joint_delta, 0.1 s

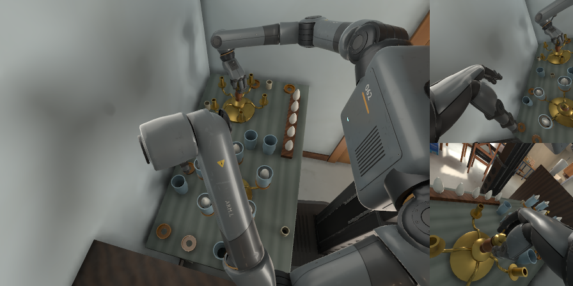R joints 18 61 -19 71 95 -104 -125, 425 -486 180, 0 0 -100, -55 84 0, 34, tips 17 22 124, 26 72 124, 6 72 125, -13 40 67. L joints 53 35 -22 114 65 -96 12, 559 48 524, 0 -1 -100, -62 78 -1, 96, tips 17 13 122, 29 -106 123, 6 -107 125, -13 -40 67. Torso joints 850. Base. Camera 394 319 1018, 12 -51 -86, -99 -8 -8

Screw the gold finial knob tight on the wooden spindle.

R500499500499500501503497t499503500i500498500m500497500r500500500 L500500500500500500500500t500500500r500500500 B500500500
